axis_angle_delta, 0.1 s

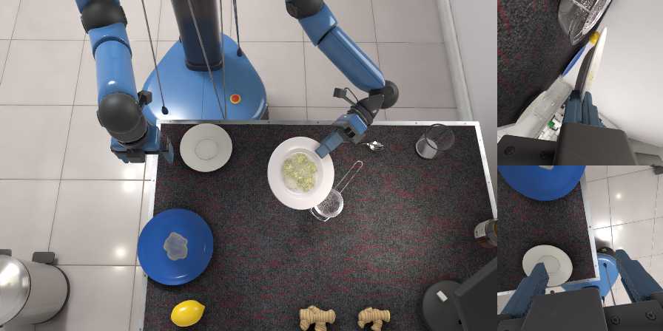R 620 -35 194, 0 0 -100, 0 -100 0, 94. L 571 392 108, 64 -74 -21, 45 13 88, 4. Camera 954 201 1076, -33 0 -94, 0 100 0

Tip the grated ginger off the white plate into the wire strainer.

right position: 0.0 0.0 0.0
left position: 0.0 0.0 0.1; rotation: -0.64 -0.77 -0.03 0.5; gripper: 0.0
